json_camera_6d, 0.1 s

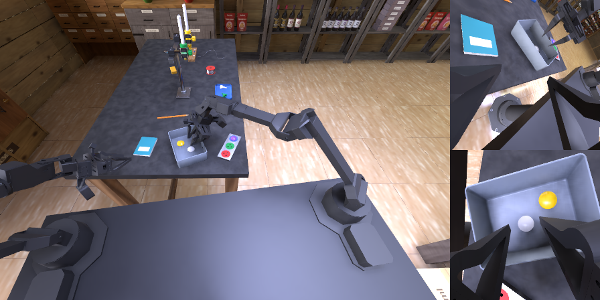R -144 -43 778, -46 67 59, -38 -74 55, 42. L -363 31 651, 65 -11 76, 76 14 -63, 66. Camera 650, 0 -62 -78
{"right": {"position": [-0.144, -0.043, 0.778], "rotation": [-0.803, -0.021, -0.596, -0.385, -0.745, 0.545], "gripper": 0.042}, "left": {"position": [-0.363, 0.031, 0.651], "rotation": [0.036, -0.983, -0.177, 0.763, 0.142, -0.631], "gripper": 0.066}}

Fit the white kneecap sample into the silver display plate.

{"right": {"position": [-0.147, -0.028, 0.793], "rotation": [-0.804, -0.023, -0.594, -0.389, -0.735, 0.555], "gripper": 0.042}, "left": {"position": [-0.363, 0.031, 0.651], "rotation": [0.036, -0.983, -0.177, 0.763, 0.142, -0.631], "gripper": 0.066}}
